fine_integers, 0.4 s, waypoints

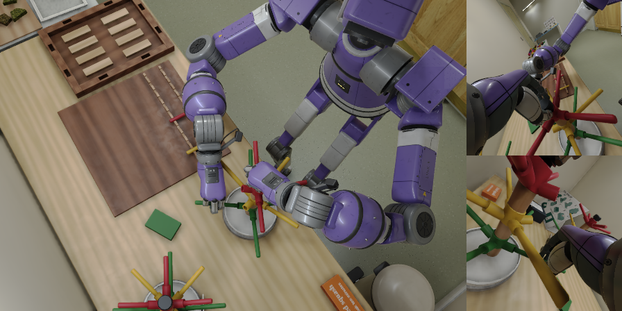R 550 -5 112, 17 12 -98, 57 79 20, 5, tips 15 37 124, 23 57 125, 7 57 125, -11 43 56. L 469 66 261, -3 -17 -99, 0 99 -17, 23, tips 15 -27 124, 24 -64 125, 6 -66 125, -11 -43 56. Base. Camera 817 237 1266, -32 -25 -92, -72 69 6
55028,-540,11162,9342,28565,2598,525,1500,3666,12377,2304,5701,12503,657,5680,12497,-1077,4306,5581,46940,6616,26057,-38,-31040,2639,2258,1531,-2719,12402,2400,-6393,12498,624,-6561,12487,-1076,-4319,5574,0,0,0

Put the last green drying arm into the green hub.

54597,-122,10962,9315,28599,2564,0,1802,6196,11244,2087,4406,11988,540,4394,11839,-1080,4309,5573,46962,6668,25564,-30,-30991,2566,770,1755,-5509,11369,2178,-5068,12063,606,-5265,11982,-1079,-4322,5566,-41,-20,-4
